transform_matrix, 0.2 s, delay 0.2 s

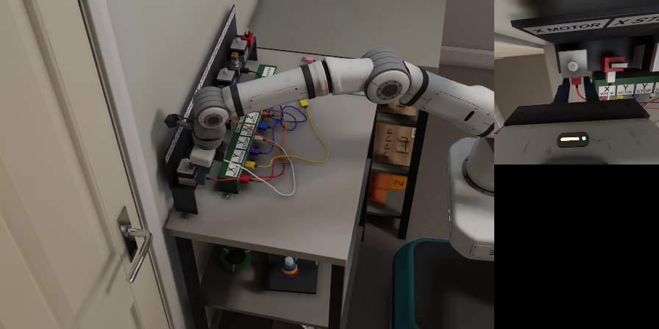R 769 211 112, 18 -2 -98, -10 -99 0, 27. Base. Camera 438 1260 1314, 14 -66 -73, -99 -15 -6
matrix: 0.979 -0.101 0.177 0.769 -0.100 -0.995 -0.016 0.211 0.178 -0.002 -0.984 0.112; gripper: 0.027
base: 0.000 0.000 0.000

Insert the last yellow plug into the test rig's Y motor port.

matrix: 0.962 -0.210 0.175 0.745 -0.207 -0.978 -0.036 0.168 0.179 -0.002 -0.984 0.134
